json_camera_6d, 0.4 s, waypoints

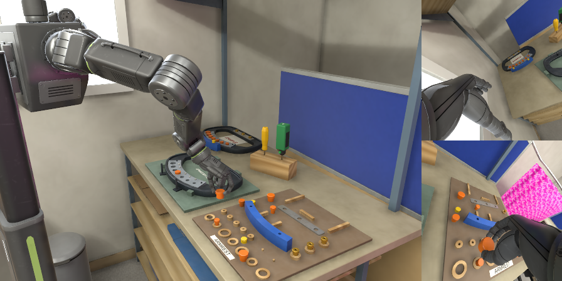R 29 157 1034, 2 95 32, 96 6 -26, 24, tips 12 21 105, 20 58 105, 5 58 105, -9 35 47, -18 35 43. L -520 -384 1485, 3 94 33, -74 24 -62, 81, tips 13 10 103, 18 -89 104, 3 -90 105, -11 -90 102, -24 -88 86. Base. Camera 609, -2 -94 -33
{"right": {"position": [0.029, 0.157, 1.034], "rotation": [0.262, -0.317, 0.912, 0.965, 0.064, -0.256], "gripper": 0.024, "thumb": [0.012, 0.021, 0.105], "index": [0.020, 0.058, 0.105], "middle": [0.005, 0.058, 0.105], "ring": [-0.009, 0.035, 0.047], "little": [-0.018, 0.035, 0.043]}, "left": {"position": [-0.520, -0.384, 1.485], "rotation": [0.667, 0.232, -0.708, -0.744, 0.241, -0.622], "gripper": 0.081, "thumb": [0.013, 0.010, 0.103], "index": [0.018, -0.089, 0.104], "middle": [0.003, -0.090, 0.105], "ring": [-0.011, -0.090, 0.102], "little": [-0.024, -0.088, 0.086]}, "base": [0.000, 0.000, 0.000]}

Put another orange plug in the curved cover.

{"right": {"position": [-0.049, 0.106, 1.183], "rotation": [-0.228, -0.311, 0.923, 0.973, -0.097, 0.207], "gripper": 0.009, "thumb": [0.014, 0.032, 0.102], "index": [0.019, 0.052, 0.104], "middle": [0.005, 0.054, 0.104], "ring": [-0.009, 0.036, 0.047], "little": [-0.018, 0.035, 0.043]}, "left": {"position": [-0.520, -0.384, 1.486], "rotation": [0.667, 0.232, -0.708, -0.745, 0.242, -0.622], "gripper": 0.081, "thumb": [0.013, 0.010, 0.103], "index": [0.018, -0.089, 0.104], "middle": [0.003, -0.090, 0.105], "ring": [-0.011, -0.090, 0.102], "little": [-0.024, -0.088, 0.086]}, "base": [0.000, 0.000, 0.000]}
